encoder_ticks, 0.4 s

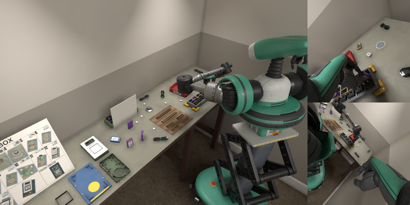R joints 135 122 -71 138 -49 101 166, 211 -331 322, 1 0 -100, 71 71 0, 3, tips 15 34 124, 16 60 125, 6 43 74, -10 40 66, -22 39 60. L joints 82 32 -83 114 39 -107 105, 489 78 90, 3 2 -100, -86 -52 -3, 0, tips 15 -36 123, 16 -58 125, 7 -45 63, -10 -42 56, -22 -41 51. Torso joints 223. Base. Camera -658 815 964, 76 -21 -62, -27 -96 0
3581,3440,1239,3621,1490,3192,3936,3,15,34,124,16,60,125,6,43,74,-10,40,66,-22,39,60,2981,2413,1099,3346,2491,835,3242,0,15,-36,123,16,-58,125,7,-45,63,-10,-42,56,-22,-41,51,223,0,0,2048

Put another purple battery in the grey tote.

3581,3440,1239,3621,1490,3193,3936,3,15,34,125,16,60,125,7,43,74,-10,40,66,-21,39,60,2970,2412,1091,3341,2477,845,3246,0,16,-48,119,18,-45,120,7,-45,63,-11,-42,56,-21,-41,51,223,0,0,2048
